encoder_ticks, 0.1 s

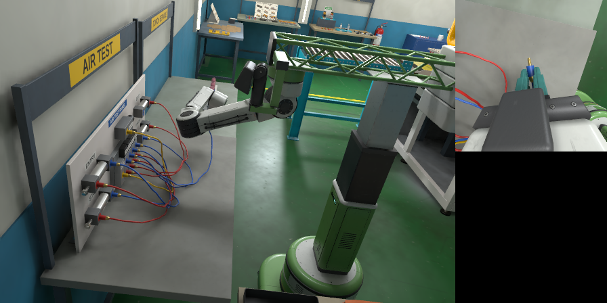R joints -14 70 95 117 -52 -71 -40, 626 -369 145, 20 -46 -87, -91 -42 1, 14. Torso joints 523. Base. Camera 545 1331 953, -2 -87 -49, -99 -4 12
1884,2848,3126,3377,1458,1242,1596,14,523,0,0,2048

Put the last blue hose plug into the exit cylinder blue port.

1851,2858,3091,3382,1460,1192,1530,0,523,0,0,2048
